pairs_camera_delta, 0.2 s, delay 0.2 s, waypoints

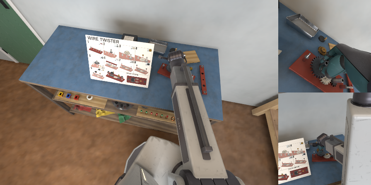R 230 -186 926, 0 46 89, 45 -79 41, 7, tips 15 36 121, 24 57 122, 6 58 123, -8 28 64, -17 31 56. Base. Head 34 63. Camera 1663, 0 -45 -89

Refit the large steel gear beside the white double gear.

position x=+0 y=+3 z=+6 grip=-7 thumb thumb_x=+1 thumb_y=+17 thumb_z=-7 index index_x=-2 index_y=-8 index_z=-3 middle middle_x=+0 middle_y=-9 middle_z=-4 ring ring_x=+0 ring_y=+0 ring_z=-1 little little_x=+0 little_y=+0 little_z=+1 | base forward=+0 left=+0 turn_left=+0.0
